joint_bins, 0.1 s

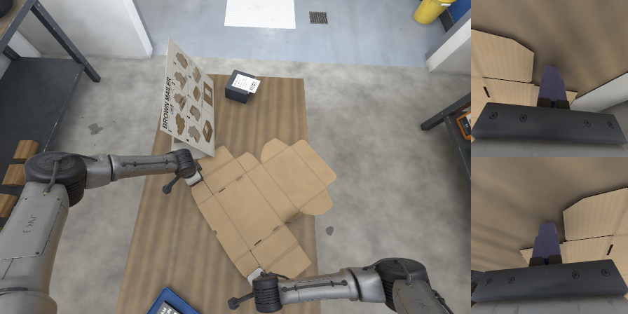R joints 21 31 -104 115 13 -81 152, 101 -87 830, 0 1 -100, 78 62 1, 0. L joints 59 31 -111 80 64 -51 12, 457 192 830, 0 0 -100, 78 62 0, 0. Torso joints 544. Base. Head 3 68. Camera 217 3 1668, 38 2 -93, 6 -100 0

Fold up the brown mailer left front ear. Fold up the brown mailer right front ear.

127 127 127 126 127 129 127 1 127 130 128 130 126 129 129 1 128 128 128 128 128 128
